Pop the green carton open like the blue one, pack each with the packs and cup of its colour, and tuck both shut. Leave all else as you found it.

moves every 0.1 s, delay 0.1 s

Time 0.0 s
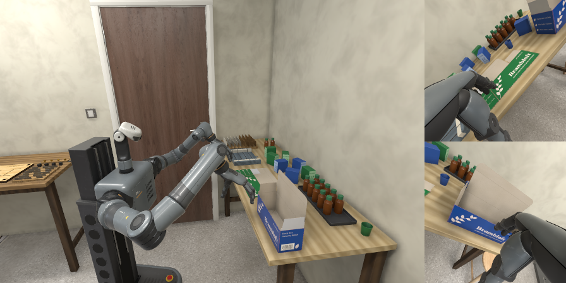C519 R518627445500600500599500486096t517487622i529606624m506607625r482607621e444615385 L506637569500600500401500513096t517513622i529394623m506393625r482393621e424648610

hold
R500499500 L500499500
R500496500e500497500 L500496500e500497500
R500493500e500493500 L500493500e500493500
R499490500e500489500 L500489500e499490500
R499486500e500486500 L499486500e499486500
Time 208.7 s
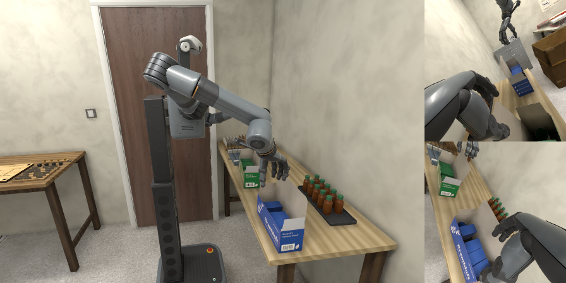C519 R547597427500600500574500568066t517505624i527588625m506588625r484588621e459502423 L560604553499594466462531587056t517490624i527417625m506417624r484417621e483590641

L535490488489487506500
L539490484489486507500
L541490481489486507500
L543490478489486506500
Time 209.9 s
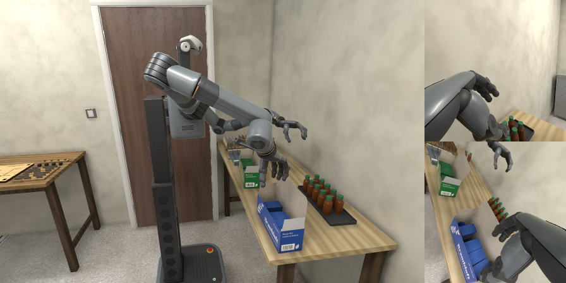C519 R547597427500600500574500568066t517505624i527588625m506588625r484588621e459502423 L607593529507568427414541530056t517490624i527417625m506417624r484417621e505595610

L501499500
hold
hold
B500500503
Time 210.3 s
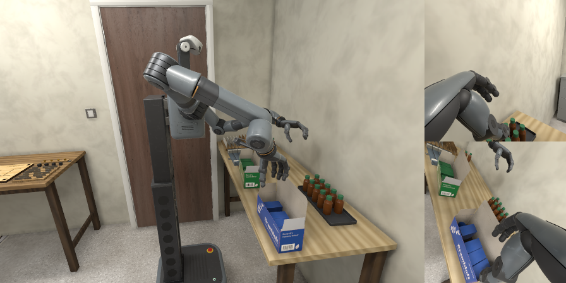C519 R546597427500600500574500568066t517505624i527588625m506588625r484588621e459502423 L607592528508567427413541528056t517490624i527417625m506417624r484417621e505596609

B500500511
B500500524
L500500502 B500500537
R501499503 B500500548
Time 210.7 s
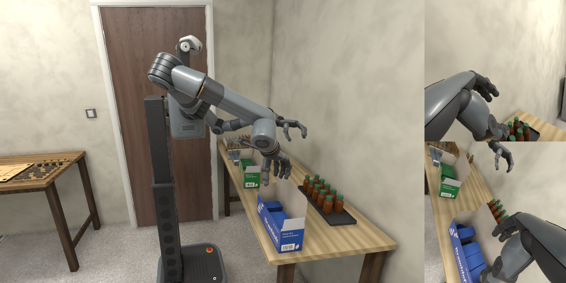C519 R551597431500600500571500571066t517505624i527588625m506588625r484588621e462502423 L607592535511568427412541524056t517490624i527417625m506417624r484417621e503596610

B500500557
L500500502 B500500565
R500500501 L499500502 B500500571
B500500575
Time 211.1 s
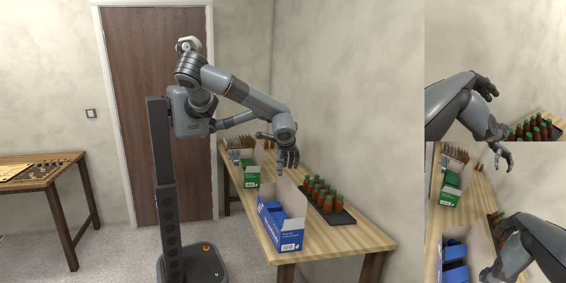C519 R568597451500600500557500582066t517505624i527588625m506588625r484588621e481502427 L605592564524568430409541508056t517490624i527417625m506417624r484417621e490596618

B500500577
B500500578
B500500576
R500500500 B500500573
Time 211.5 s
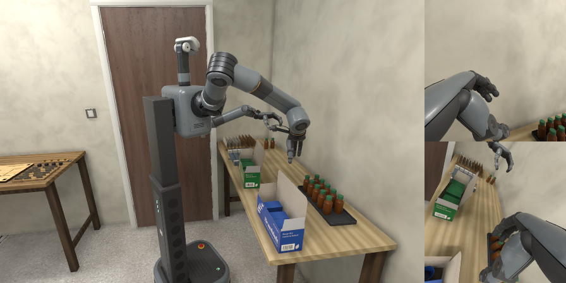C519 R584597481500600500536500593066t517505624i527588625m506588625r484588621e504502437 L594592599539568438410541487056t517490624i527417625m506417624r484417621e469596626

B500500567
B500500559
B500500549
B500500539
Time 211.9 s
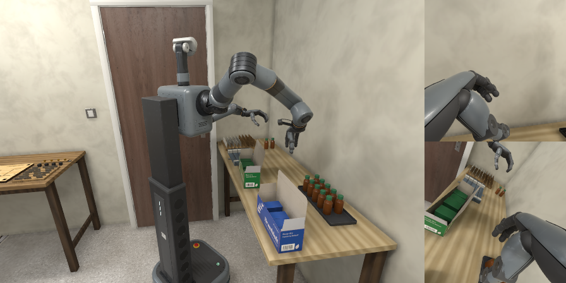C519 R592597509500600500517500598066t517505624i527588625m506588625r484588621e523502451 L578592627551567447414541469056t517490624i527417625m506417624r484417621e450596628

R500500498 L501500498 B500500528
B500500516
R500500497 L501499498 B498500504
L501499498 B489500499
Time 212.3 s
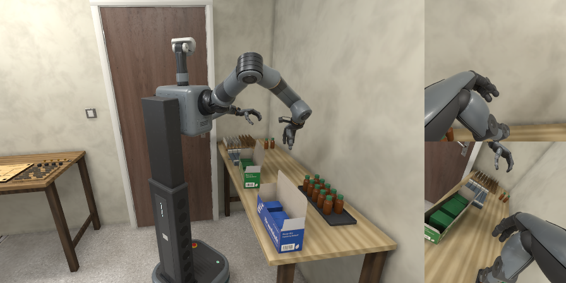C519 R594597519500600500510500600066t517505624i527588625m506588625r484588621e531502458 L571592636555567451416541463056t517490624i527417625m506417624r484417621e442596628

B475500499
B462500500
B451500500
B444500501
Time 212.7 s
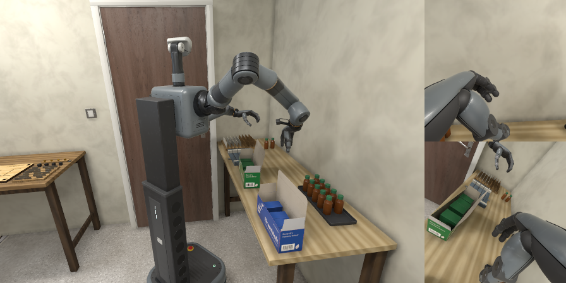C519 R587598510499600499510501599066t517505624i527588625m506588625r484588621e524502450 L565593627554568450416540463056t517490624i527417625m506417624r484417621e436596620

R497498498 B440500501
B441500501
B445500501
B452500501
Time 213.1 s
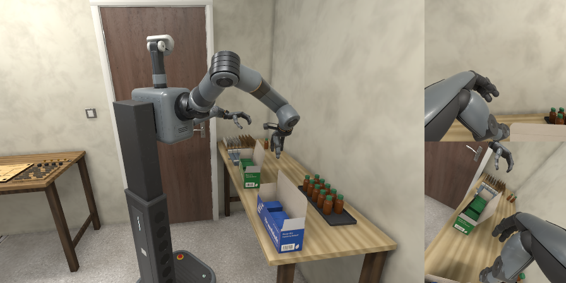C519 R568597490500600500510500599066t517505624i527588625m506588625r484588621e508502431 L546592606555568451416541463056t517490624i527417625m506417624r484417621e419596601

B463500501
B477500501
B491500500
B499500494
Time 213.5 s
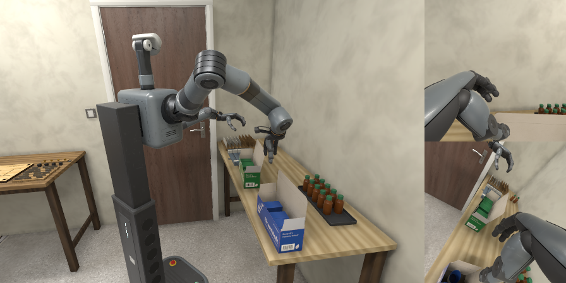C519 R558597478500600500510499600066t517505624i527588625m506588625r484588621e497502419 L536591595555568451417541463056t517490624i527417625m506417624r484417621e408596588

B501500483
B500500469
R498500496 L499498496 B500500456
R497499493 B500500446
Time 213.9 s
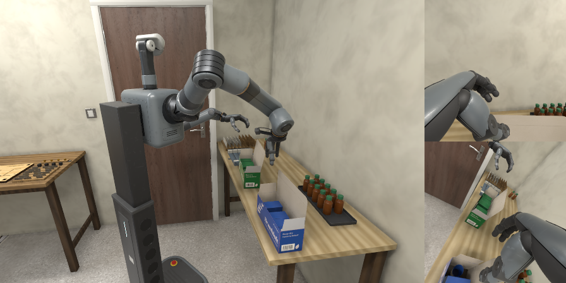C519 R559598472500600499516501599066t517505624i527588625m506588625r484588621e493502415 L544593590552567447414540468056t517490624i527417625m506417624r484417621e412596588

L500498495 B500500439
B500500433
B500500427
R500500501 B500500424
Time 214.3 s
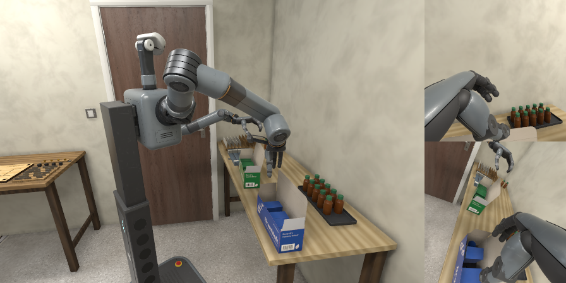C519 R551597444500600500534500594066t517505624i527588625m506588625r484588621e477502402 L559592562541568439410541485056t517490624i527417625m506417624r484417621e429596587

B500500423
B500500423
B500500425
B500500430
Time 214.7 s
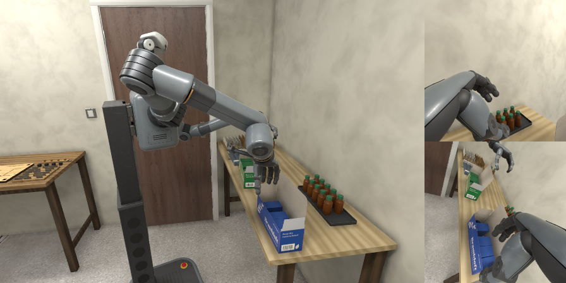C519 R535597414500600500555500584066t517505624i527588625m506588625r484588621e454502391 L570592527526568431409541506056t517490624i527417625m506417624r484417621e449596582

B500500438
B500500447
B500500457
R500500501 L500500501 B500500468
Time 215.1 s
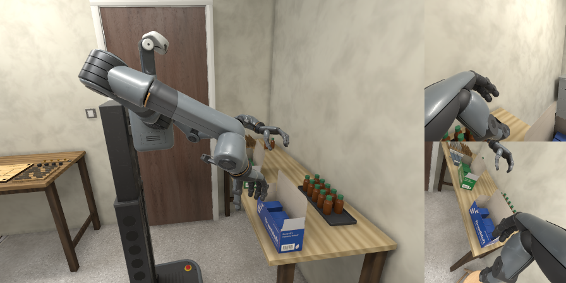C519 R519597393500600500569500572066t517505624i527588625m506588625r484588621e433502385 L574592498513568427411541522056t517490624i527417625m506417624r484417621e465596573

R501500501 L500500502 B500500479
B500500491
R501499502 L500500503
R501499502
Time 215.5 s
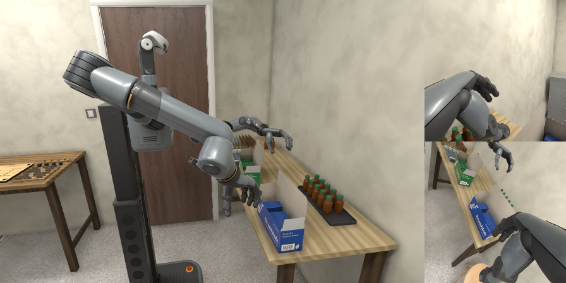C519 R513598388500600500573500568066t517505624i527588625m506588625r484588621e426502384 L573592490509568427413541527056t517490624i527417625m506417624r484417621e471596570

L500500501
hold
hold
R512502504502500500500t500501500i500498500m500498500r500498500 L500517496499500499500
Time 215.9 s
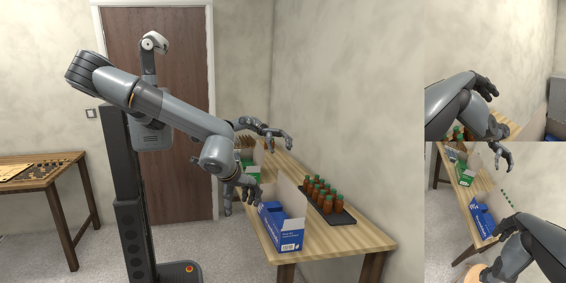C519 R514597388500600500573500569066t517505624i527588625m506588625r484588621e426502384 L573592491509568427413541527056t517490624i527417625m506417624r484417621e471596570

R527504510504500501500t500504500i500495500m500495500r500495500 L501535493499501499500
R540507514506500501500 L501544491500501500500
R548508516507501501500t500504500 L501540491501501501500
R550508517508501501500t500501500 L500524495
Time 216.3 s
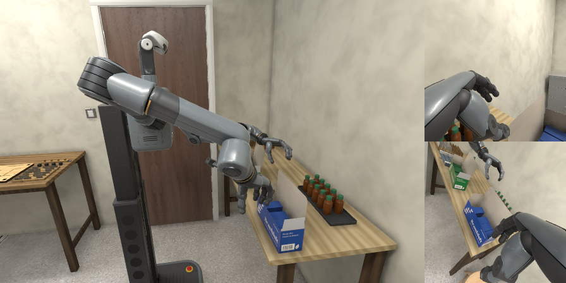C519 R527599393499600507573496568058t517508624i527583625m506583625r484584621e435506380 L573607488508567426413541528056t517490624i527417625m506417624r484417621e469598568

R549508517508501501500t500506500i500496500m500498500r500499500 L500507499
R548507517509502501500t500500499i500499500m500499500
R549507517511503501500t500506500i500497500m500498500 L499499500
R550508517513503500500t500499500i500502500m500501500
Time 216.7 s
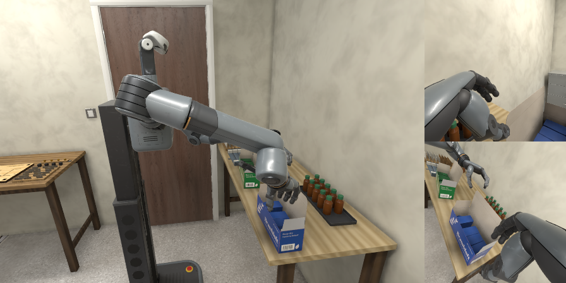C519 R548603400497598521575488566053t517512623i527581625m506582625r484583621e455516376 L573610487508568427413541528056t517490624i527417625m506417624r484417621e468598567

R549508516514503501500
R546508515515504501500i500502500
R542508514517505501500e532542510
R535508511517506501500e522546509
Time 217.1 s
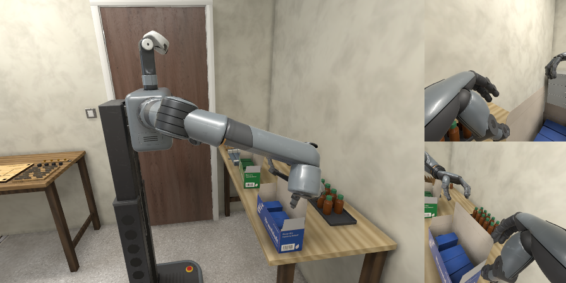C519 R570606408497591542578476558055t517511624i527582625m506583625r484583621e475529379 L574611487508568427413541528056t517490624i527417625m506417624r484417621e468598567

R526509507517507501500e516543510
R519507506517507500500e509537509
R512508504517507501500e505534508
R505507502514506501500e500528505
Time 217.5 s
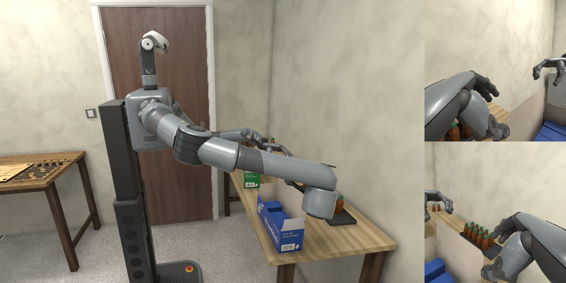C519 R581609412501576565583463542055t517511624i527582625m506583625r484583621e483547383 L573611487508568427413541528056t517490624i527417625m506417624r484417621e468598567

R501506500511505500500e494520502
R499503500506503499500
R499501500
hold
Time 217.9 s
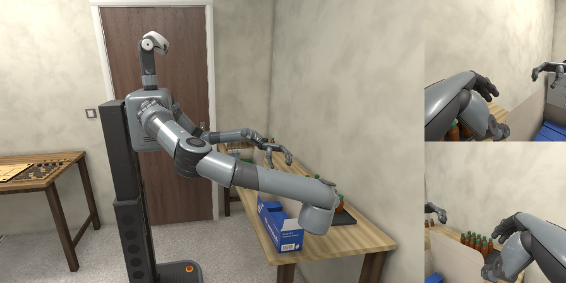C519 R582610412505567574585458532055t517511624i527582625m506583625r484583621e482557384 L573610487508568427413541528056t517490624i527417625m506417624r484417621e468598567

hold
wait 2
R499499500
hold
hold
